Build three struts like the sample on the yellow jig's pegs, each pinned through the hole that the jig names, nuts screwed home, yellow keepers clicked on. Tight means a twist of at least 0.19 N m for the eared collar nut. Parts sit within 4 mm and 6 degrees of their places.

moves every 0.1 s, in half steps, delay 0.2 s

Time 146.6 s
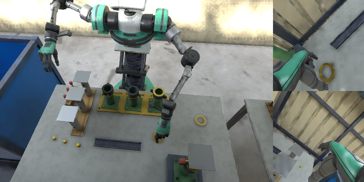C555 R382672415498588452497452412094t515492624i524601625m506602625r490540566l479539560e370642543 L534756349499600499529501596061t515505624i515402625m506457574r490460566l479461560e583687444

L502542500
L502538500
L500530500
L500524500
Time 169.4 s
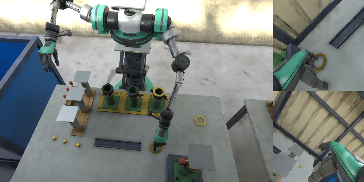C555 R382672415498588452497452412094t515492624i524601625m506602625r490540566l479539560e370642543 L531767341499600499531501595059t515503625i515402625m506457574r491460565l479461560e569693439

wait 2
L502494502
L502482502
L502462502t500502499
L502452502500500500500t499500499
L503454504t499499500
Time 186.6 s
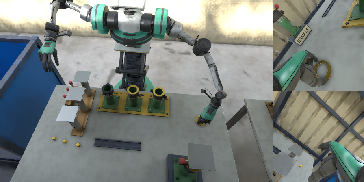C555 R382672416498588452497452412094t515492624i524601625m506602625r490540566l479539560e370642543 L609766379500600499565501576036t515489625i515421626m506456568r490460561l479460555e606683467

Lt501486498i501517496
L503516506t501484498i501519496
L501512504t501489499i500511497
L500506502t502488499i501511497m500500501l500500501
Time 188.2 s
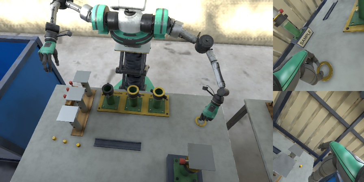C555 R382671415498588452497452412094t515492624i524601625m506602625r490540566l479539560e370642543 L609759379499600500565501576023t516480623i516427618m506457570r490460562l479460556e609679470

Lt500497491i501503494
Lt500495491i501504495
Lt501494492i501504498
Lt500497496i500501501
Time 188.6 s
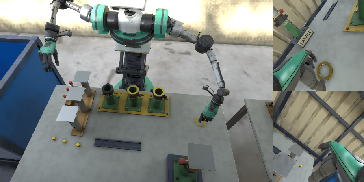C555 R382671415498588452497452412094t515492624i524601625m506602625r490540566l479539560e370642543 L609758379499600500565501576035t516489613i516421609m506456574r490460566l479461559e609679470

Lt500505507i499491511
Lt499510514i499486517
Lt500517515i499481514
Lt500514509i500490507
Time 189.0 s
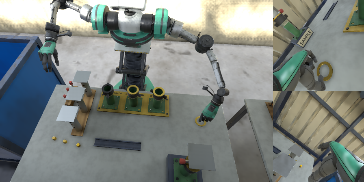C555 R382672415498588452497452412094t515492624i524601625m506602625r490540566l479539560e370642543 L609759379499600500565500576035t516487612i515418615m506456574r490460566l479461559e609679470

Lt501509503i500493501
Li500498500
Lt499502500
hold
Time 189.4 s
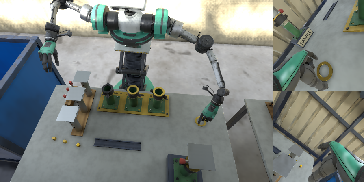C555 R382672415498588452497452412094t515492624i524601625m506602625r490540566l479539560e370642543 L609759379499600500565500576059t516503624i515403625m506456574r490460566l479461559e609679470

hold
hold
L500488500
L500478500
hold
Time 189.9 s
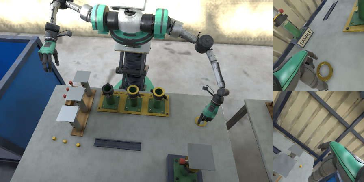C555 R382672415498588452497452412094t515492624i524601625m506602625r490540566l479539560e370642543 L609758379499600500565500576061t515505624i515402625m506456574r490460566l479461559e609679470

L502494502498498500500
L502502502
hold
hold
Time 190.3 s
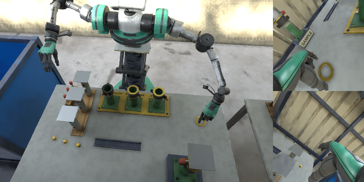C555 R382672415498588452497452412094t515492624i524601625m506602625r490540566l479539560e370642543 L610756379499600499565501576061t515505624i515402625m506456574r490460566l479461559e610677472

hold
L497518496
L497538492
L497550492
L499546492
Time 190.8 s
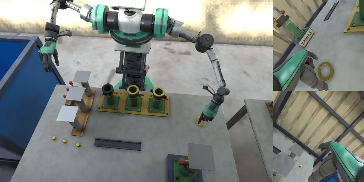C555 R382671415498588452497452412094t515492624i524601625m506602625r490540566l479539560e370642543 L609760379499600499565501576061t515505624i515402625m506456574r490460566l479461559e608680470

L499538496
L500532500
L500518500
L500510502
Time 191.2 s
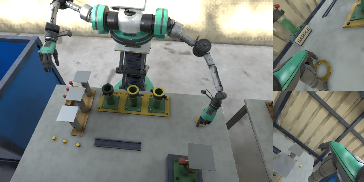C555 R382672415498588452497452412094t515492624i524601625m506602625r490540566l479539560e370642543 L609767378499600499565502576062t515506624i515402625m506456574r490460566l479461559e605684466

hold
Lt501498500
hold
Lt500493500i500505500
